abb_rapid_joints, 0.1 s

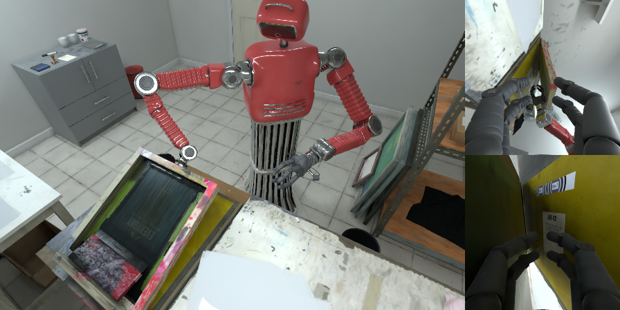R joints 13 96 -61 121 -10 -66 -50, 384 -632 79, 62 -62 -47, -33 33 -88, 13, tips 18 -14 147, 18 15 147, -18 14 147, -18 -14 146. L joints 44 24 -66 108 -126 23 1, 471 -156 179, 30 -93 -19, 18 -14 97, 34, tips 18 26 147, 18 -25 146, -18 -25 147, -18 25 147. Torso joints 450. Camera 1097 -434 946, -72 12 -68, 21 98 -5
T_ROB_R: MoveAbsJ [12.9,96.1,-60.8,120.9,-9.9,-65.7,-49.6], vmax, fine, tool0;
T_ROB_R: g_MoveTo 12.9;
T_ROB_R: Set_thumb [18.4,-14.2,146.9];
T_ROB_R: Set_index [18.4,14.7,146.6];
T_ROB_R: Set_middle [-18.4,14.5,146.8];
T_ROB_R: Set_ring [-18.4,-13.8,146.4];
T_ROB_L: MoveAbsJ [44.1,24.0,-65.5,108.0,-126.1,23.3,1.5], vmax, fine, tool0;
T_ROB_L: g_MoveTo 34.5;
T_ROB_L: Set_thumb [18.3,25.6,146.7];
T_ROB_L: Set_index [18.4,-24.8,146.1];
T_ROB_L: Set_middle [-18.4,-25.5,146.5];
T_ROB_L: Set_ring [-18.4,25.3,146.6];
Set_torso [449.7];

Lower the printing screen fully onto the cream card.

T_ROB_R: MoveAbsJ [11.9,96.9,-62.2,128.6,-15.5,-76.8,-47.7], vmax, fine, tool0;
T_ROB_R: g_MoveTo 13.0;
T_ROB_R: Set_index [18.4,15.0,146.6];
T_ROB_R: Set_middle [-18.4,14.3,146.8];
T_ROB_R: Set_ring [-18.4,-13.7,146.4];
T_ROB_L: MoveAbsJ [44.2,24.0,-65.5,108.0,-126.1,23.2,1.4], vmax, fine, tool0;
T_ROB_L: g_MoveTo 34.7;
T_ROB_L: Set_thumb [18.3,26.3,147.0];
T_ROB_L: Set_index [18.4,-24.1,146.1];
T_ROB_L: Set_middle [-18.4,-25.6,146.4];
T_ROB_L: Set_ring [-18.4,24.9,146.6];
